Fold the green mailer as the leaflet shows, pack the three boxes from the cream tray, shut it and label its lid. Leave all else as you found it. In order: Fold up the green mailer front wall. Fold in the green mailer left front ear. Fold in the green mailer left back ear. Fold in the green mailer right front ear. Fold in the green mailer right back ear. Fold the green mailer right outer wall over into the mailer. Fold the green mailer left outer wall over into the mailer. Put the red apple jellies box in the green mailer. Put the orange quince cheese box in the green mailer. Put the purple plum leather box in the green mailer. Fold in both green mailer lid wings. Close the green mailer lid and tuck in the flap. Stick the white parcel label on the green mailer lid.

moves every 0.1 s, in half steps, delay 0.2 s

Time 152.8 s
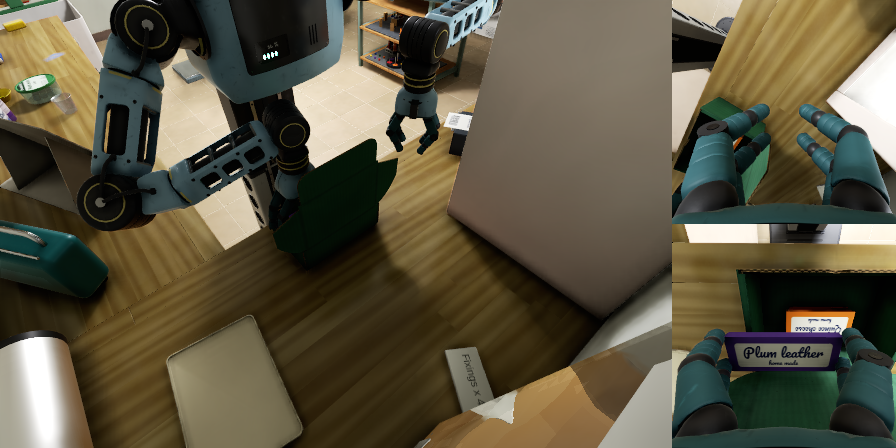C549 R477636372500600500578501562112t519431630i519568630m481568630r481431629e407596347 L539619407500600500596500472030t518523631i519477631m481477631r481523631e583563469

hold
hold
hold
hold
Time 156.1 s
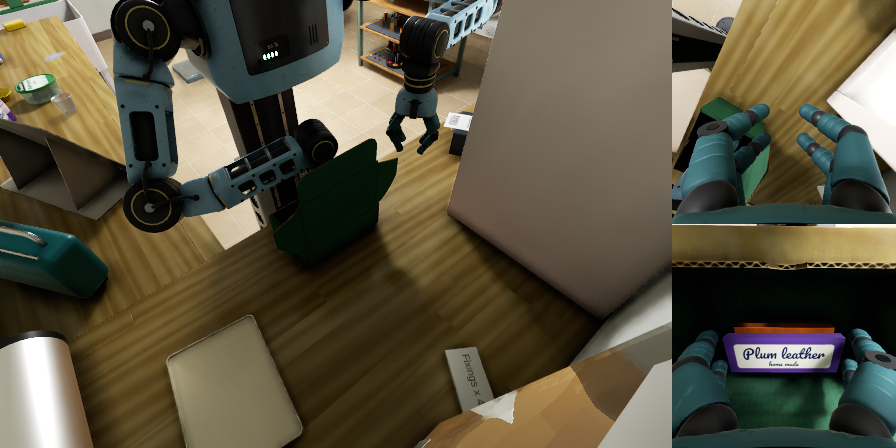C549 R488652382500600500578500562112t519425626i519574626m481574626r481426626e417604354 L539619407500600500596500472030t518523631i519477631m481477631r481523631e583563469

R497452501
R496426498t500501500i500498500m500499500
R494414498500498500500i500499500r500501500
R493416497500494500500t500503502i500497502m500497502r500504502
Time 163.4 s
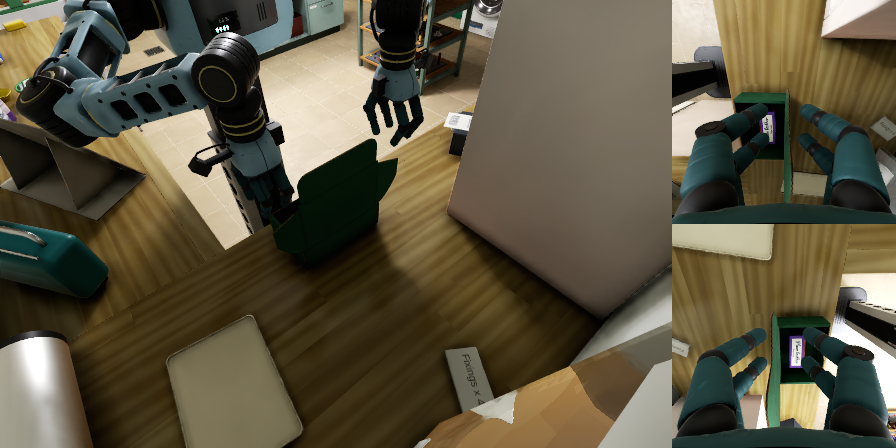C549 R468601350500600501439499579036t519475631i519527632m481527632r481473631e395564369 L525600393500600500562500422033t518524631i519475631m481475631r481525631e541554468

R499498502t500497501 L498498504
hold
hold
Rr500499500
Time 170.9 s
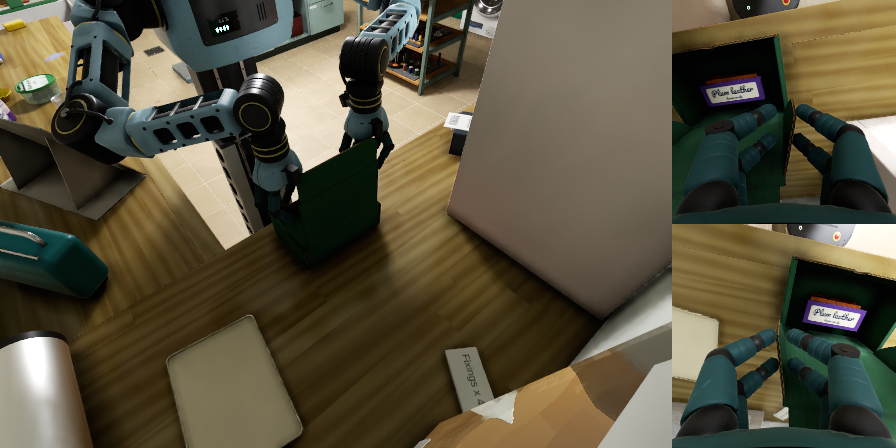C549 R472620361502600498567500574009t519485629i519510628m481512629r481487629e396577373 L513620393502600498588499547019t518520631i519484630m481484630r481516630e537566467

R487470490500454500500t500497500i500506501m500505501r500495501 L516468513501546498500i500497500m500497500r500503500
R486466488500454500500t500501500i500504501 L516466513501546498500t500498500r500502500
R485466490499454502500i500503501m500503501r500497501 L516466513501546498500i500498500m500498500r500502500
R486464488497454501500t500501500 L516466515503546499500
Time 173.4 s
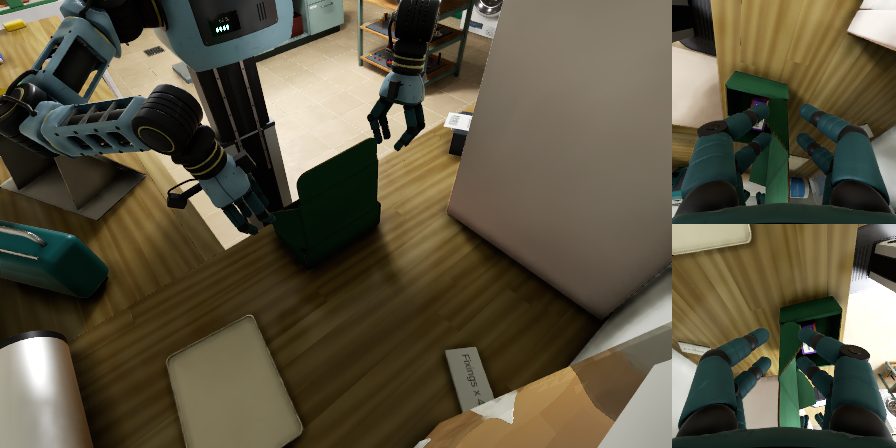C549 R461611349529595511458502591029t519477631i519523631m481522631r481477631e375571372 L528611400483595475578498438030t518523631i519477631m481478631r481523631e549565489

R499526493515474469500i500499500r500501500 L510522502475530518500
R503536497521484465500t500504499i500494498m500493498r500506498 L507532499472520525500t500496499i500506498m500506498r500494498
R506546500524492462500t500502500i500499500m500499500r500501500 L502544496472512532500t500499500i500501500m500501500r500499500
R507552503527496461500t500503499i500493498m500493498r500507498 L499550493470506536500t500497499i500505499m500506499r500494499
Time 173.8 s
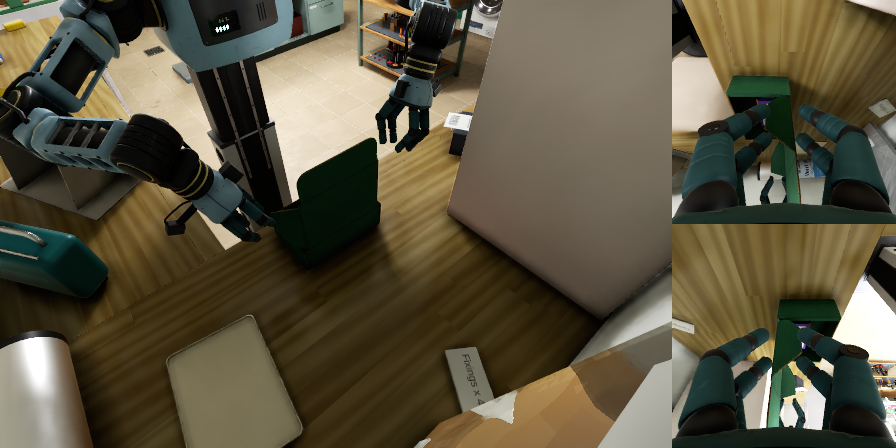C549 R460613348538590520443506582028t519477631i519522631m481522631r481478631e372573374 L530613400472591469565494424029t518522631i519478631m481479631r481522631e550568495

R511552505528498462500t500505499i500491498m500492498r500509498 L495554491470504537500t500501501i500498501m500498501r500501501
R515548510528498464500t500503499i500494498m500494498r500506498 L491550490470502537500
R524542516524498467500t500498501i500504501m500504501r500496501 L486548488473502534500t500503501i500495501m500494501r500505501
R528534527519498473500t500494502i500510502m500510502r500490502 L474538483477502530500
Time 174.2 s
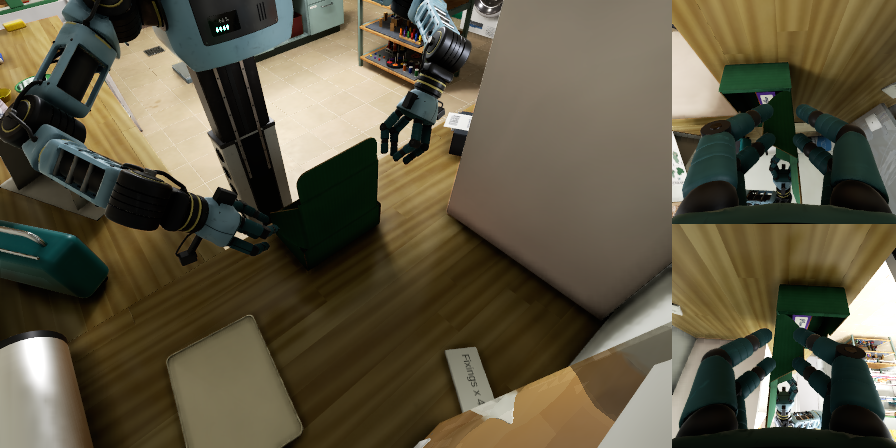C549 R462621348556574536439507579018t519481630i519516630m481515630r481484630e371579376 L529620399452577457560493420023t518520630i519481630m481482630r481518630e548575499

R531524530512498481500t500492501i500512502m500512502r500488502 L463530479482502523500t500504500i500495500m500495500r500506500
R526512532506500490500t500494500i500509501m500510501r500491501 L463516481488500514500m500496500r500504500
R522506531504500495500t500495500i500506500m500509501r500494500 L463508485t500505500i500496500m500494500r500505500
R527500535i500504500m500508500r500496500 L463502485i500497500m500494500
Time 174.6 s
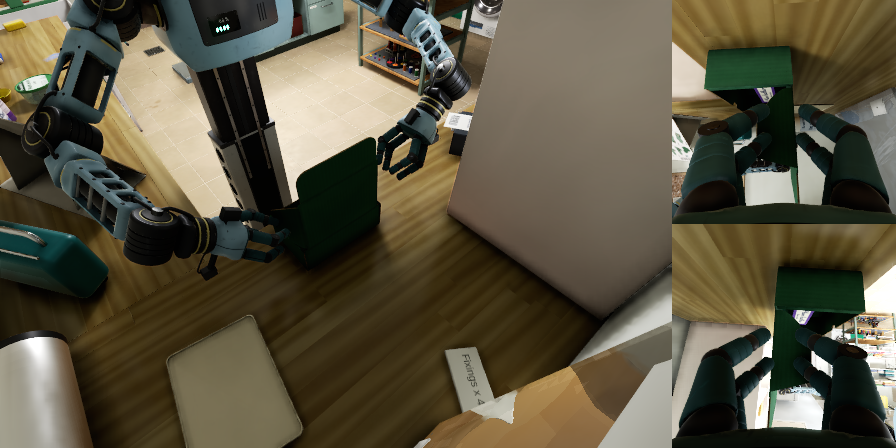C549 R467627351567559545440508579027t519477631i519521631m481520630r481479631e374585379 L526627396439561449560493420031t518523631i519477631m481477631r481523631e545583499

R534498538t500501500i500501500m500505500r500499500 L458500481t500500499i500499500m500497500r500501500
R541498538t500501500i500499500r500501500 L457498474t500499500i500501500r500499500
R541498532t500504500i500496500m500498501r500504500 L456498469t500496500i500504500m500503500r500496500
R537498526m500497501 L463498470t500492498i500512497m500512497r500488497
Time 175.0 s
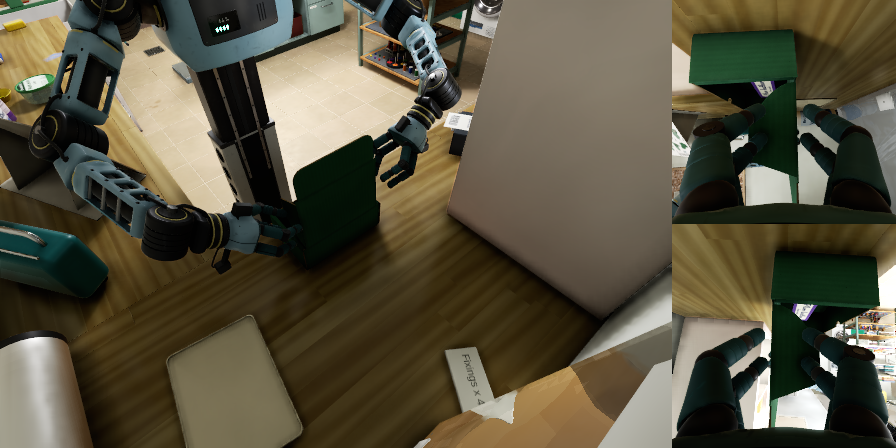C549 R470628355568557546440507579037t519473631i519527631m481527631r481473631e375587380 L521628393437557447560492421039t518528631i519473631m481473631r481527631e543585497

R529498518t500505500i500495500m500496500r500505500 L473498476t500483494i500525491m500526491r500474491
R523498513t500502499i500496499m500496499r500504499 L480498481t500476490i500535483m500536483r500463482
R520498510t500504499i500493498m500492498r500507498 L484498485t500475487i500536477m500539476r500461475
R517498507t500505499i500492498m500491498r500508498 L486496486t500487493i500520487m500527483r500472482
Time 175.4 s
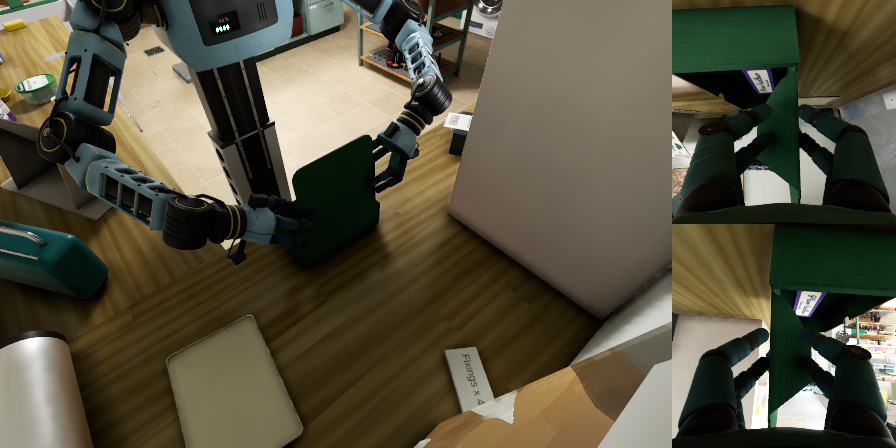C549 R477628360568557546439507579029t519477631i519523631m481526631r481477631e378588380 L514628387437557447560493420018t519518629i519484629m481481629r481519630e542586493

R516498504 L490496487t500494498i500512493m500517491r500478487
R514498503t500504499i500495499m500494499r500505499 L492496488t500495498i500511494m500516492r500479488
R511498505t500504499i500495499m500494499r500505499 L494498489m500516491r500480488
Rt500504499i500494499m500493499r500506499 Lt500495498i500510495m500515492r500481489
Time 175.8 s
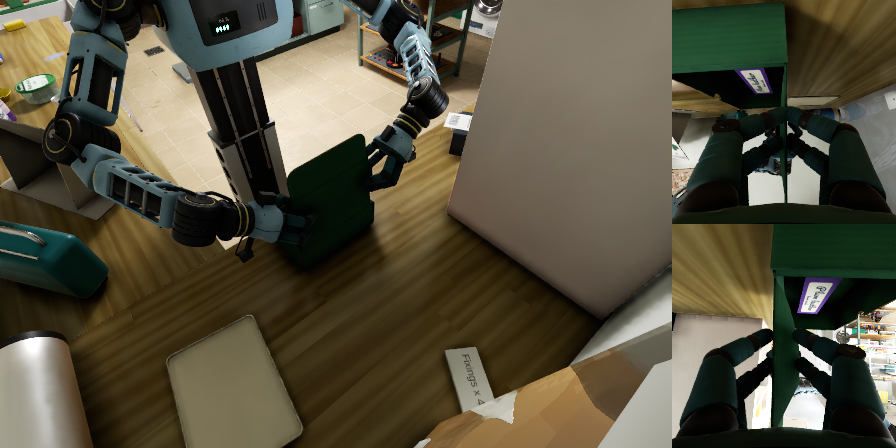C549 R480628361568557546440507579018t519482630i519516629m481520630r481483629e381588379 L512628385437557447560493421000t519507624i519498623m481493625r481509626e541586490

Rt500504499i500494498m500492498r500507498 Lt500498499i500506497m500511494r500485492
Rt500505499i500493498m500492498r500508498 Lt500503501i500499501m500504498r500492496
Rt500505499i500493498m500492498r500509497 Li500498501m500503498r500493496
Rt500505499i500492497m500491497r500510496 Lm500504498r500492496
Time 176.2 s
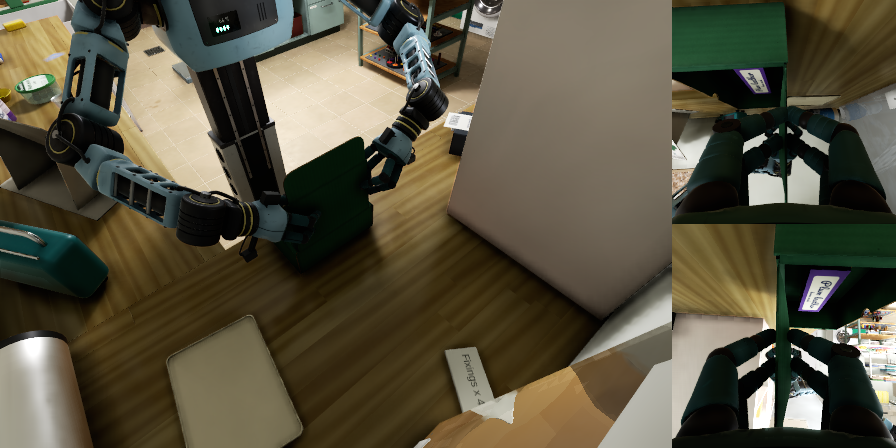C549 R482628361568557546440507579007t519487629i519510628m481514629r481488629e382588379 L511628383437557447560493421000t519508625i519498623m481493626r481509627e540586488

Rt500506498i500491496m500490496r500511495 Lt500498499i500502499m500508496r500490495
Ri500489496m500489496r500512495 Lt500494498i500507496m500514493r500485492
Rt500507497i500489495m500488495r500513494 Lt500491496i500511494m500518490r500481489
Rt500504499i500492497m500492497r500509497 Lt500491496i500512493m500519489r500480488
R497498503t500502500i500497499m500497499r500504499 L500498506t500495498i500507497m500513493r500485492
R492498503t500499500i500501500m500501500r500499500 L501498509t500506503i500493504m500499501r500499500
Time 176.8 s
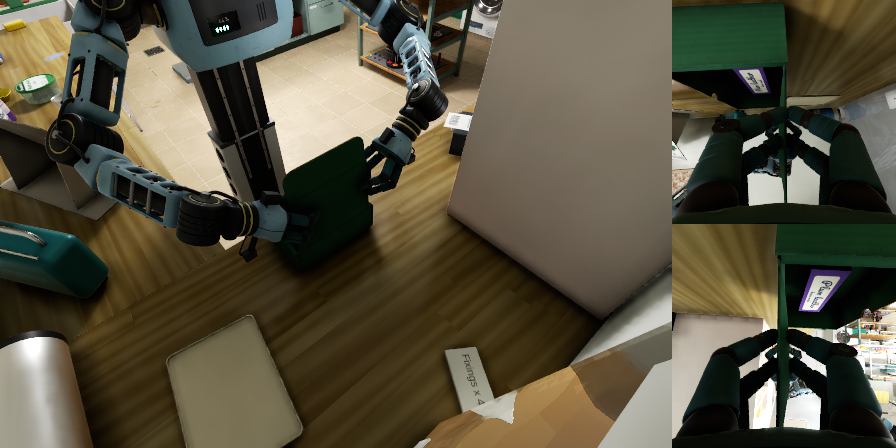C549 R482628361568557546440507579003t519489629i519509628m481511629r481490629e382588379 L511628383437557447560493421000t519509626i519498623m481492626r481509627e540586488

R488500502t500497500i500503500m500503500r500497500 L503498514t500513505i500482507m500488505r500510504
R485500500t500501499i500500499m500500499r500501499 L504498517t500515505i500478507m500484505r500514504
R483498500t500499500i500501500m500501500r500500499 L506500517t500512503i500481505m500483504r500516503
R481498499t500496500i500505500m500504500r500497500 L506500517i500489502m500486502r500510501
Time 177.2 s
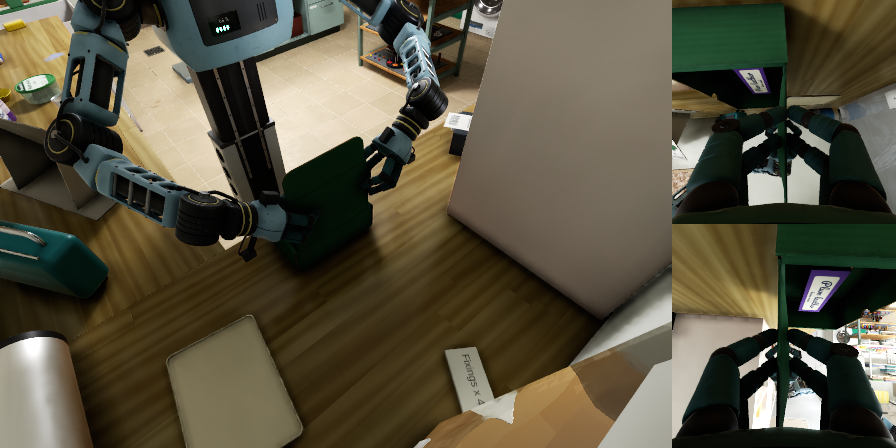C549 R481628361568557546440507579007t519488629i519511629m481513629r481487629e381588379 L511628384438557447560492421004t519513628i519493626m481489628r481512628e540586489

R478498495t500487501i500513501m500512501r500489501 L511500520t500505501i500494501m500488501
R470500488t500492501i500511501m500510501r500491501 L518498525t500503500i500496500m500495500r500503500
R457498478t500491501i500511502m500513501r500487501 L535498536m500501500
R443494466t500498501i500504501m500508501r500496501 L550494546t500498500i500501500m500506499r500499500
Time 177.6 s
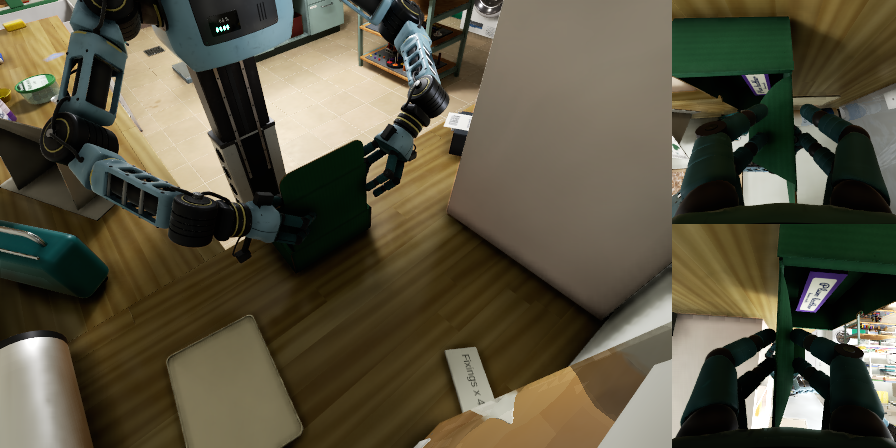C549 R479628360568557546440508579017t519482629i519516629m481519630r481482630e379588380 L513628386437557447560492421034t519525631i519475631m481471632r481526631e541586492

R434478454r500499501 L564478554t500495499i500508499m500508498r500493499
R432458451499500502500m500501501 L568460556501500498500t500497500i500503500m500504500r500497500
R449442460491500511500m500496500 L558456549508500490500t500496499i500506499m500507499r500494499
R469432475482502523500m500494500r500501500 L544460541519500480500t500487496i500518494m500520494r500482494
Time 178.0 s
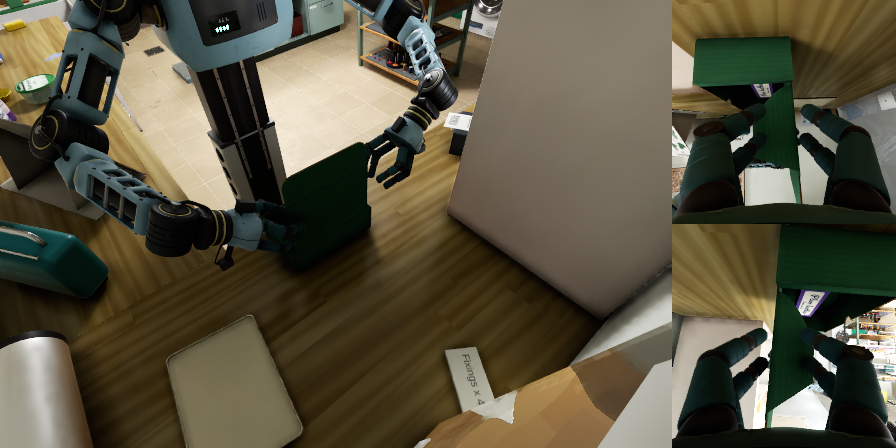C549 R470627355568557546440507579033t519476631i519525631m481531631r481474631e375586379 L520627392438557447561492421033t519525631i519475631m481474631r481525631e543585497

R487426488475502531500t500499500 L531470536528500473500t500497500i500503500m500504500r500497500
R498424495470504536500m500496500 L524474531532498468500t500493499i500511497m500511497r500489497
R501424498470504537500 L520480532535498467500t500502502i500496503m500497503r500503503
R503422499469504539500 L516480530535498467500t500496500i500506499m500506499r500494499
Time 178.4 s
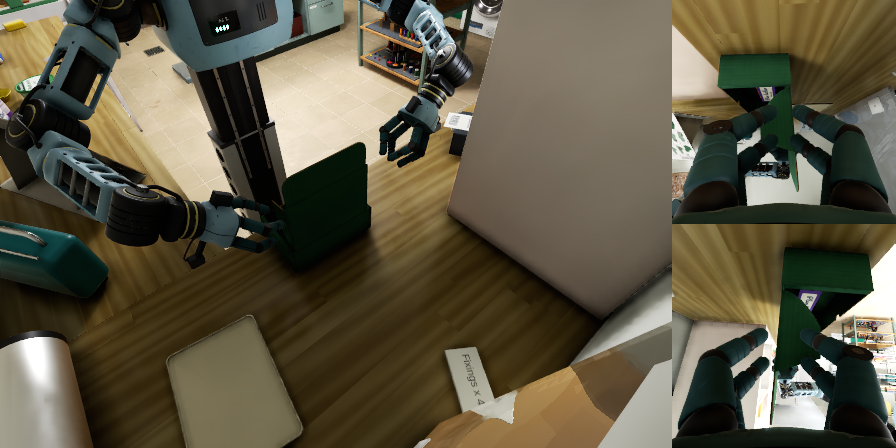C549 R464617350562567541440508579032t519476631i519525631m481527631r481475631e371579377 L528621400443566452560493420012t519515629i519487628m481487628r481513628e547578502

R510422508469504539500 L512482529533498466500t500500502i500498503m500498503r500502503e512456477
R519420516467504538500 L508484527533498466500t500494498i500508497m500508497r500492497
R537420532466506536500 L505488524527500472500t500499501i500498502m500498502r500502502
R555420546464506535500i500501501r500501500 L504492517521500480500t500493497i500510496m500510496r500490496
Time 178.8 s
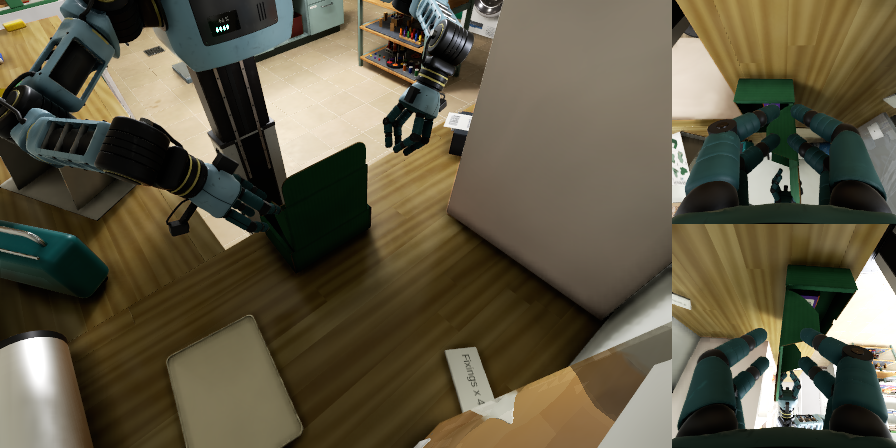C549 R464605349546584527440508579033t519475631i519525631m481525631r481475631e373571373 L532618404458584465560498420010t519514630i519489629m481488629r481511629e550571500

R568430560465506533500t500503500i500496500m500494499r500506499 L502494512512500487500t500501501i500496502m500496502r500504502
R581446567465504533500t500501500i500499500m500499500r500501500
R594468577469504535500
R601484582471504534500i500501500e647440510 Lt500502501
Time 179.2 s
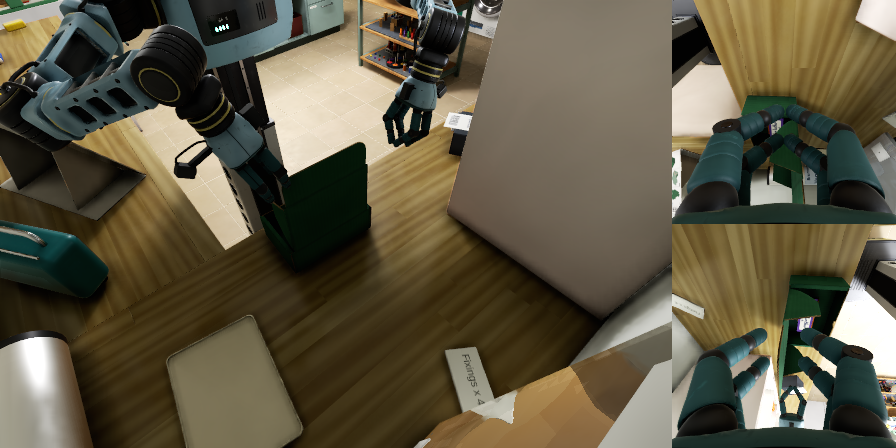C549 R469594353531595511440510580034t519475631i519525631m481524631r481475631e385565369 L533617407469592476560500420001t519510629i519493629m481492629r481507629e550567497

R577494566479504526500m500502500e613446514
R543498539
Rm500501500
hold
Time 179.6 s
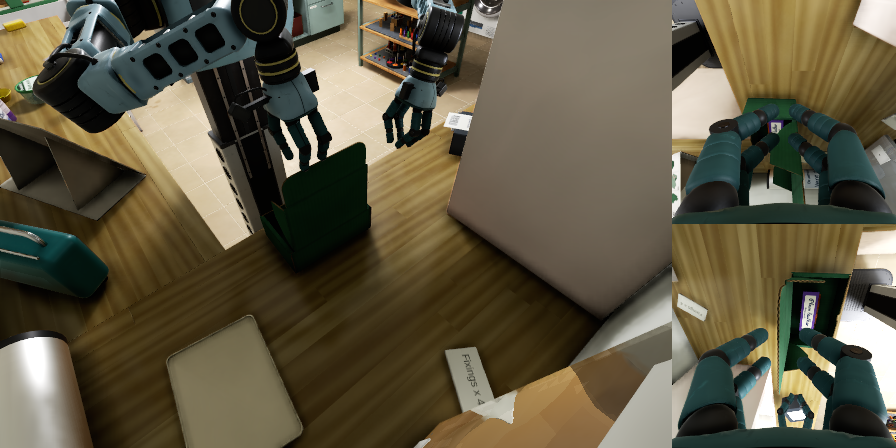C549 R486589366510599492440512579031t519476631i519524631m481523631r481477631e407557369 L533617408471593477560500420010t519513631i519487631m481487631r481513631e551567497

hold
hold
hold
hold
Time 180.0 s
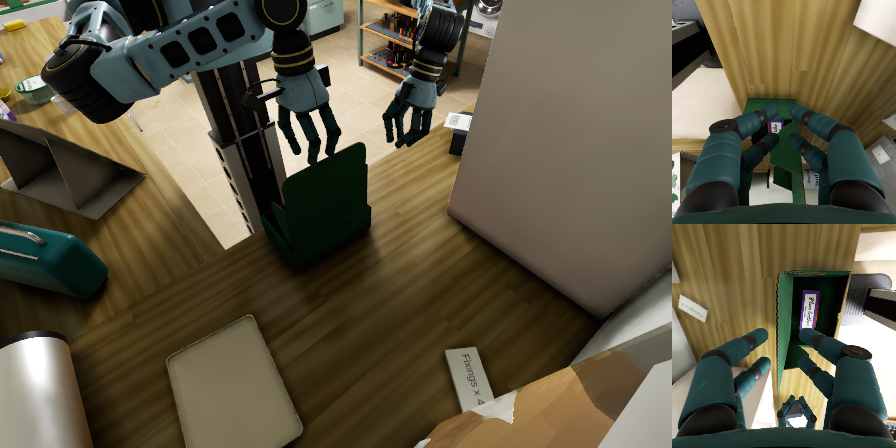C549 R488589367507599490440513579031t519476631i519524631m481524631r481477631e410555370 L533617408471593477560500420010t519513631i519487631m481487631r481513631e551567497

R491506490502504501500t500502499i500497499m500496499r500504499
R483514482505506504500t500510497i500486496m500485496r500515495
R489524485t500504500i500496500m500496500r500504500
R503530499t500502501i500498501m500497501r500503501
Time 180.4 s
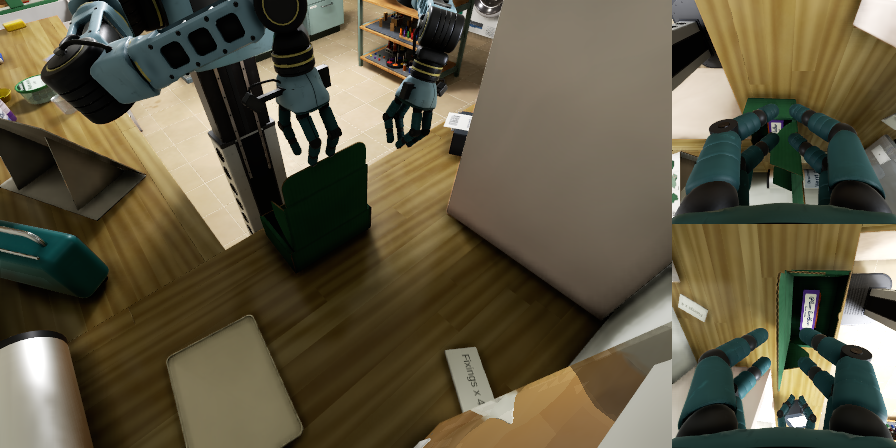C549 R488590367507599490440513579031t519477631i519524631m481524631r481477631e410555370 L533617408471593477560500420010t519513631i519487631m481487631r481513631e551567497

R515530510t500501502i500500502m500500502
R519526516t500501500i500498500m500498500r500502500
R514516514t500512496i500482493m500482493r500518493
Rt500505499i500494498m500493498r500507498
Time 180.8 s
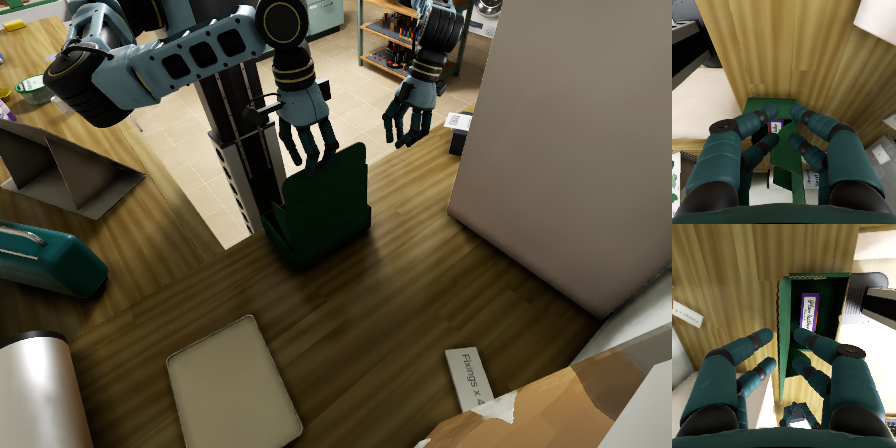C549 R487593365505600492442510581020t519481631i519518630m481517630r481483630e410557370 L533617408471593477560500420010t519513631i519487631m481487631r481513631e551567497

Rt500511496i500484493m500484493r500516493
Rt500498502i500508503m500507503r500493503
Rt500499501i500500501m500499501r500502500
Rt500505498i500490496m500489495r500513494
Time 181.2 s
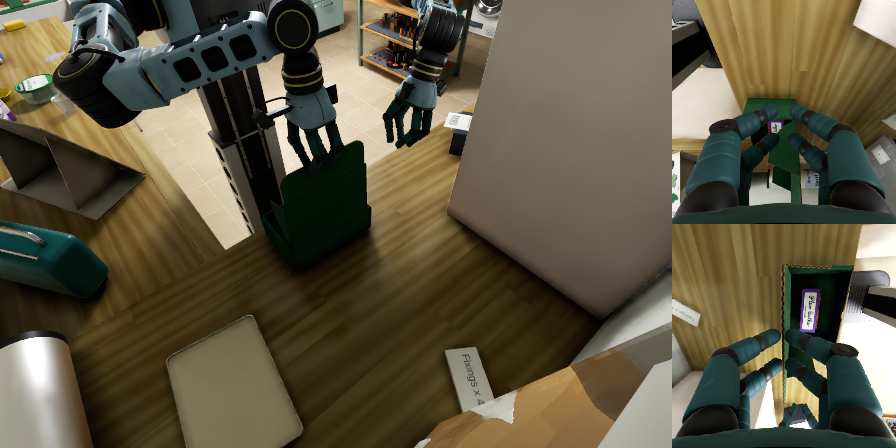C549 R490596367505600492442510581001t519490629i519508627m481507628r481492628e411558371 L533617408471593477560500420010t519513631i519487631m481487631r481513631e551567497

Rt500514493i500478489m500477488r500523488
hold
Rt500519488i500470478m500469477r500533476
Rt500522486i500467474m500466473r500537471
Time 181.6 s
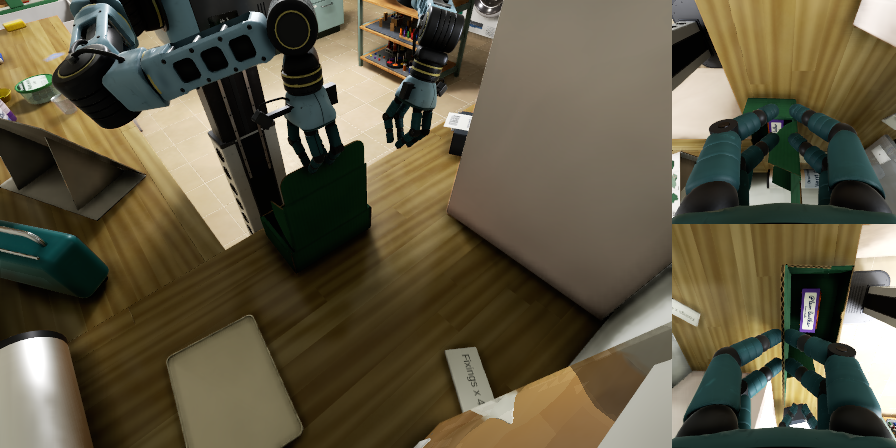C549 R490596367505600492442510581000t519492628i519507628m481507628r481492629e411558371 L533617408471593477560500420010t519513631i519487631m481487631r481513631e551567497

hold
Rm500466472r500536471
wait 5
R496498500
hold
hold
R490500509487500490500
R484502519475500481500
R477506525465500475500
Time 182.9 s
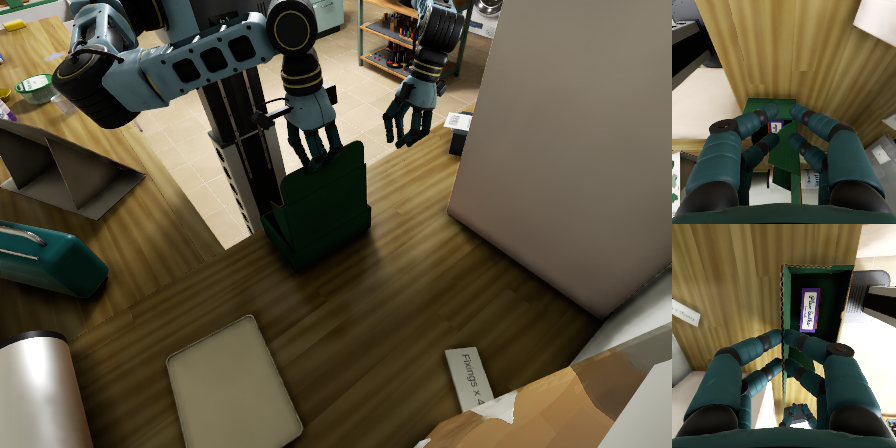C549 R490596367506599492442510581000t519493628i519505627m481505628r481493628e411558371 L533617408471593477560500420010t519513631i519487631m481487631r481513631e551567497

R475508529462500472500
R479510526462500472500
R482512523462500472500
R484516519462500472500
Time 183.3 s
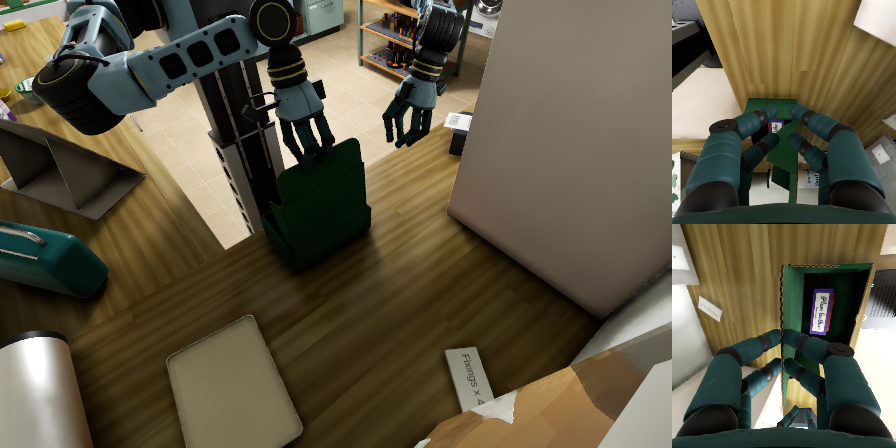C549 R487597370517596476445529578000t518493628i519505627m481505628r481493628e404559369 L533617408471593477560500420010t519513631i519487631m481487631r481513631e551567497

R484518517459500473500
R486522518459500473500m500467474r500537470
R487526516461500473500
R488530514462500472500i500469476r500537468
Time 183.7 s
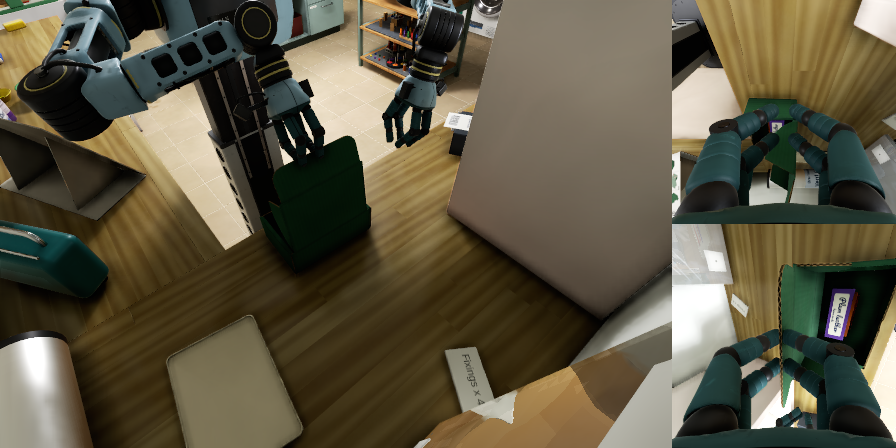C549 R485598373531584456451554569000t518492628i519505627m481505627r481493629e397561368 L533617408471593477560500420010t519513631i519487631m481487631r481513631e551567497

R488532514462500472500e486522503
R491536518463498474500e507486499
R492540520467498476500t500521487i500471478m500469476r500536471e544412492
R490540515476500484500t500519489i500473481m500471479r500534474e555396492
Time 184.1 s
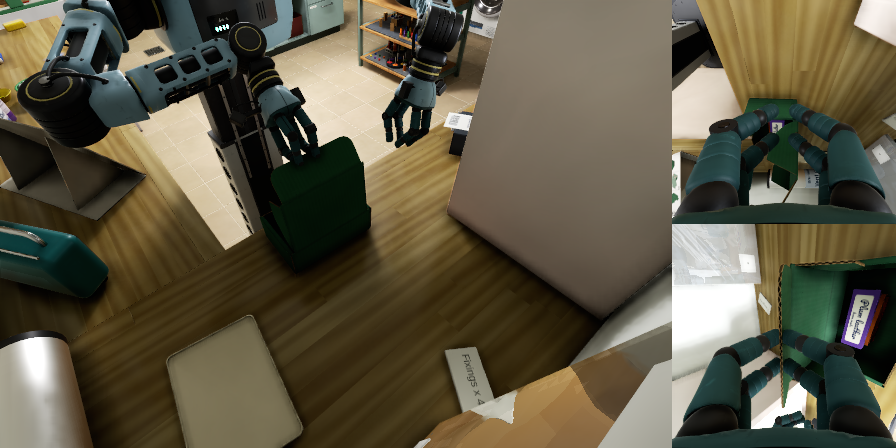C549 R483601376545563437464577552000t519492628i519504627m481505627r481493629e394565369 L533617408471593477560499420010t519513631i519487631m481487631r481513631e551567497

R488536508486500492500t500514493i500479487m500478486r500526483e553412498
R489534506t500505498i500492496m500492496r500509496e539450505
R489532506t500499500i500500499m500500499r500499500e532470506
R489532506t500497500i500501499m500501499r500497500e528478505
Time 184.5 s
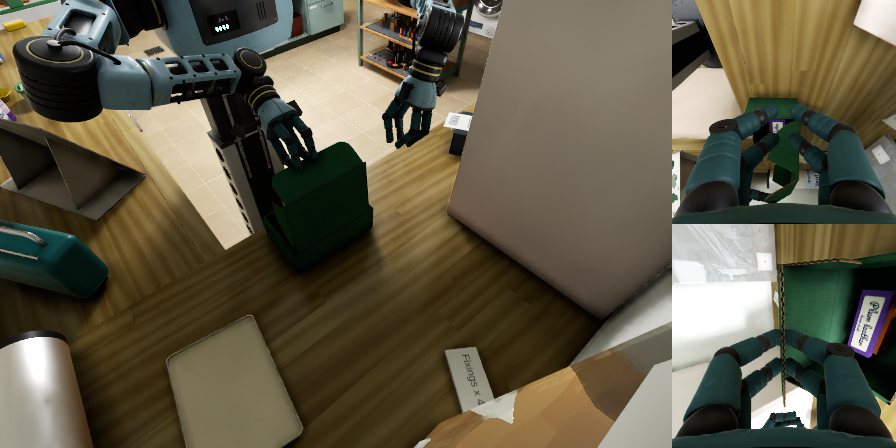C549 R482605378551550430471587541000t518493628i519505628m481506628r481493628e401553368 L533617408471593477560500420010t519513631i519487631m481487631r481513631e550567497

R489532506t500499500i500499499m500499499r500499500e531482508
R491532505t500498500i500501499m500501499r500499500e531484508
R491534505t500496500i500505500m500506500r500495500e535480510
R493536501t500492502i500509502m500510502r500492501e535480510
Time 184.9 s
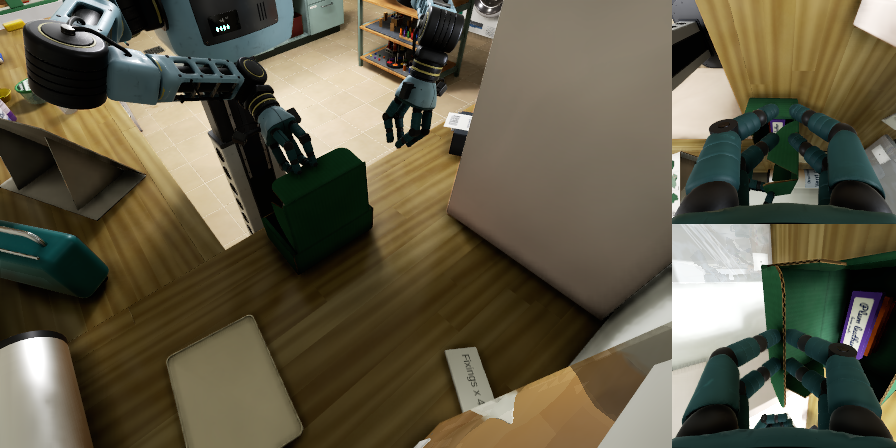C549 R480611380551550430471587540002t518489628i519508628m481508628r481489629e406549369 L533617408471593477560500420010t519513631i519487631m481487631r481513631e551567497

R494538500t500490502i500510502m500510502r500491501e538486513
R495522502507502505500t500491503i500508503r500492502e522482509
R494498504511502509500t500491502i500507502m500506501r500493501
R492472503522502515500t500493501m500505501r500495501
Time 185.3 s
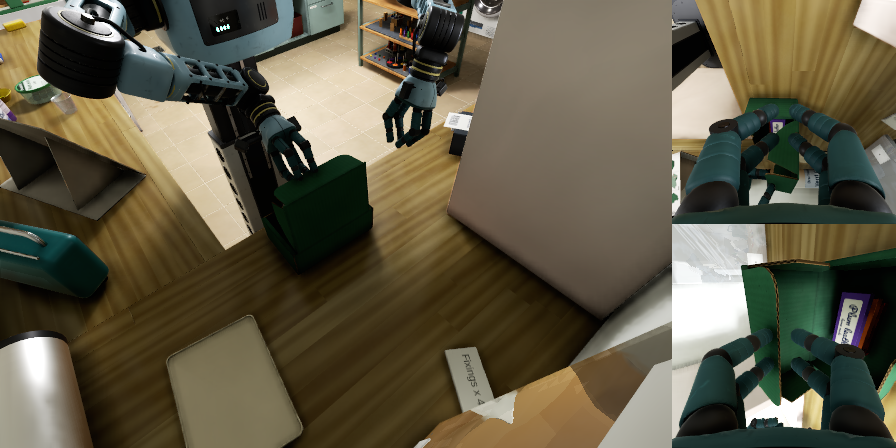C549 R480616381551550430471587540020t518479630i519516629m481517630r481479630e411546370 L533617408471593477560500420010t519513631i519487631m481487631r481513631e551567497

R492458503529500520500t500493500i500506500m500506501r500495500
R495450502533500524500
R497450501535500525500t500497500i500506501m500506501r500496500
R501454498537500526500t500501500i500504501
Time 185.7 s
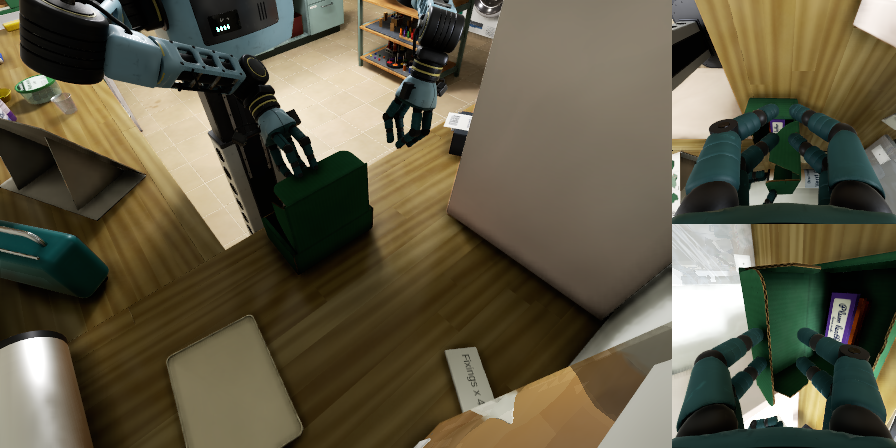C549 R479614381546560434465580548034t518471632i519522631m481522631r481472631e409540370 L533617408471593477560500420010t519513631i519487631m481487631r481513631e551567497

R502456494537500526500t500500499i500506500m500506500r500497499e462460504
R503456488537500526500t500501500i500504500r500499500
R503450482539500527500t500498500i500506500m500505500r500499500
R502444473539500527500i500504500m500504500
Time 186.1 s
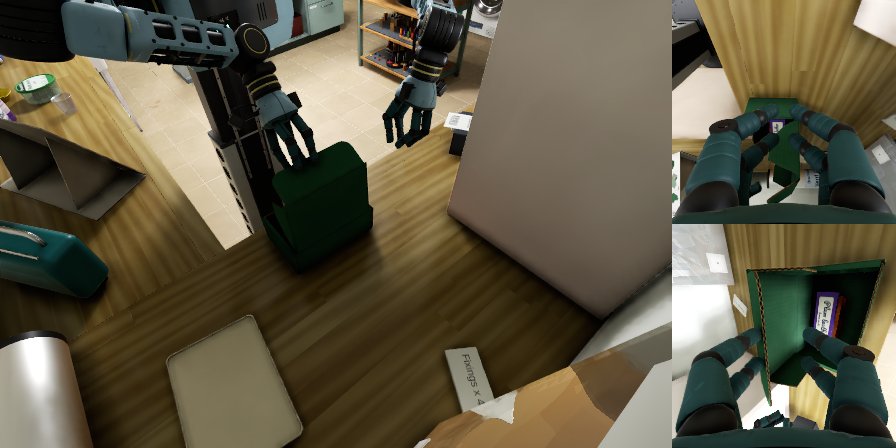C549 R479606381535579450454561565043t518469631i519528631m481528631r481467631e401533370 L533617408471593477560500420010t519513631i519487631m481487631r481513631e551567497

R503440467539500527500t500496500i500505500m500505500r500497500
R501438461539500527500i500504500m500504500
R501440461537498526500
R501454472527498518500
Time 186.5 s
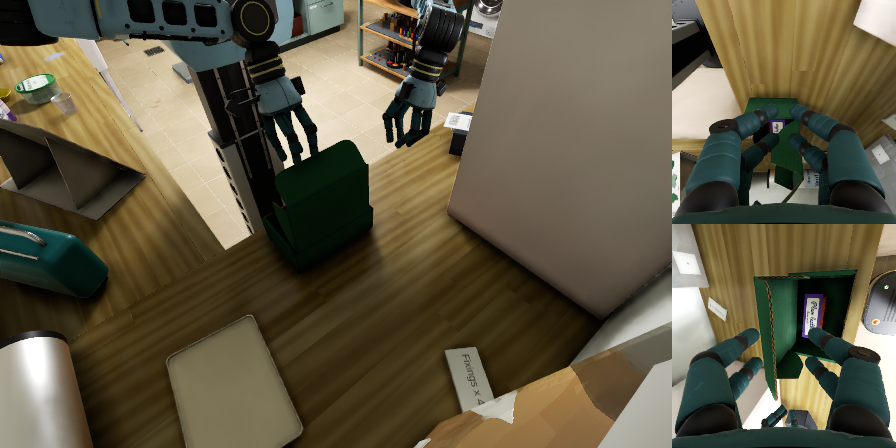C549 R479597377521593469446538575051t518466631i519533631m481533631r481466631e397529371 L533617408471593477560500420010t519513631i519487631m481487631r481513631e551567497

R499474487515498510500
hold
hold
hold
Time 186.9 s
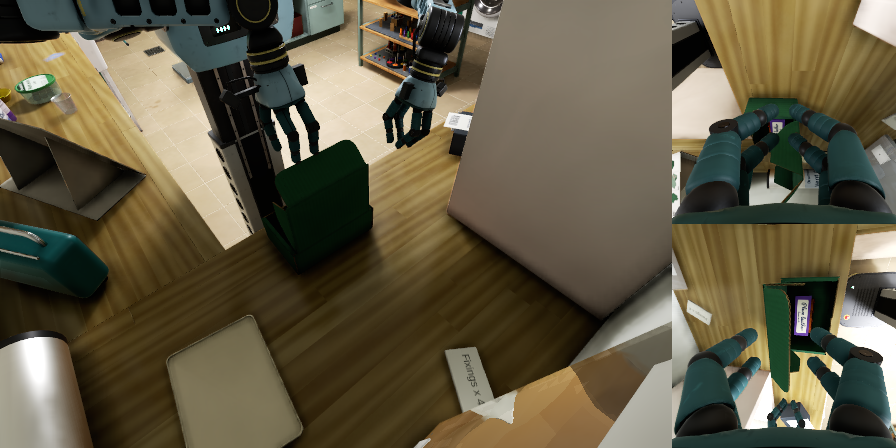C549 R479591372512598483443521579054t518465631i519535631m481535631r481465631e397528371 L533617408471593477560500420010t519513631i519487631m481487631r481513631e551567497

hold
hold
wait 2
R499500502
hold
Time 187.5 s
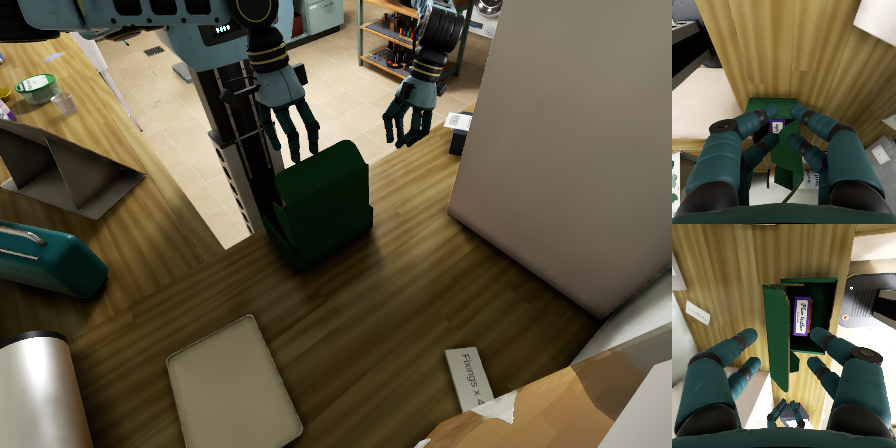C549 R479591372512598483443521579054t518465631i519535631m481535631r481465631e397528371 L533617408471593477560500420010t519513631i519487631m481487631r481513631e551567497

hold
R497500501
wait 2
R527514487509500506500t500499500m500501500 L487516458503500497500t500498499i500504499m500504499r500496499
R556526473517498511500i500501500r500499500 L477532417506500496500t500491496i500514494m500515494r500486494
R575538464524498516500 L471542391509502493500t500496500i500504500m500504500r500496500
R573544465525498519500m500501500 L474540394509502493500i500502501m500502501r500498501
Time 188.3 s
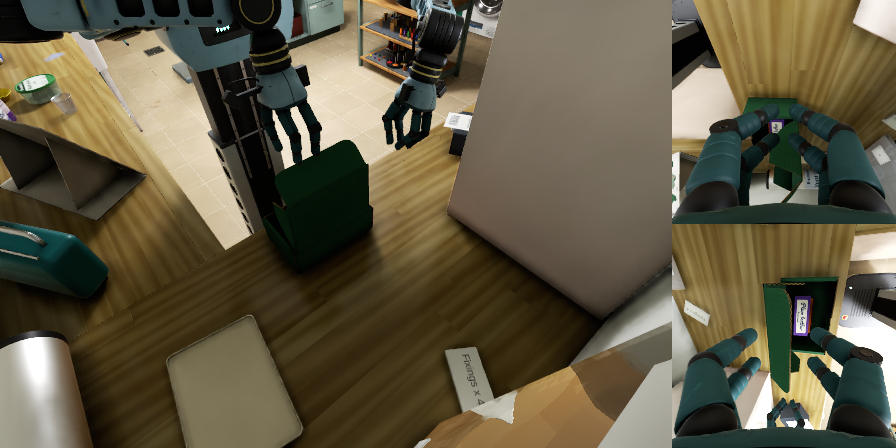C549 R480591372511598484443520579054t518465631i519535631m481535631r481465631e398529371 L533617407471593478560500420009t519513631i519487631m481487631r481512631e550567496

R546544486522498515500 L480528427t500499502m500501502r500500502
R514540512518498514500 L486512464502500494500t500497501i500502501m500503501r500497501
R484536539513498510500 Lt500496500i500503500m500503500r500496500
R465534555511500509500 L495496502t500490495i500515493m500515492r500485493
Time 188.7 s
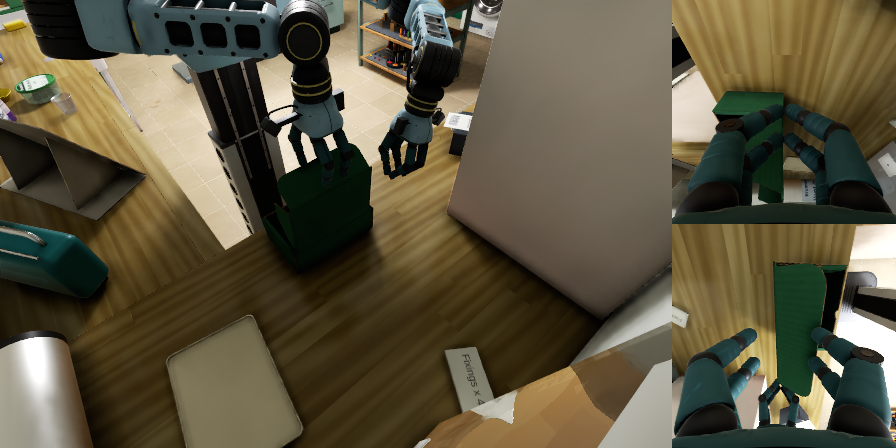C549 R491598366501600498441502580056t518464631i519537631m481536631r481464631e414535373 L529624390473595483559503420000t519508631i519493630m481493631r481508631e543569477

R459538559512500507500e484510491 Lt500479488i500531480m500531479r500469480
R459542554511500509500t500499500r500499500 Lt500484491i500525485m500525485r500475485
R461548549511500509500 Lt500492495i500514492m500515492r500486492
R462550547511500509500t500498500i500501500m500502500r500498500 Lt500499499i500504498m500505498r500496498
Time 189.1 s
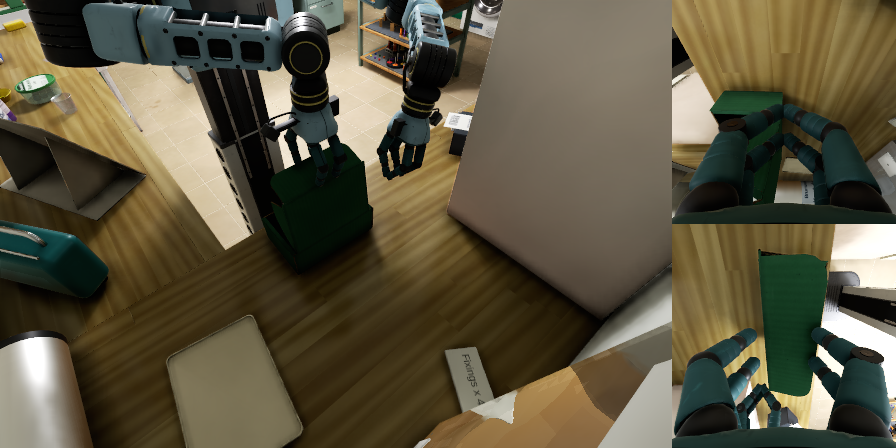C549 R487605375495600506440492580056t518464631i519537631m481536631r481464631e414538372 L528624389475595483560502420000t519505630i519495630m481495631r481505631e542569475

R465554544513500510500i500502500 Lt500500499i500502498m500503498r500498498
R468556541513500510500i500503500m500503500 L494500498
R473556534509500506500t500499500m500503500 L478506474
R478554528500500500500m500501500 L458516444
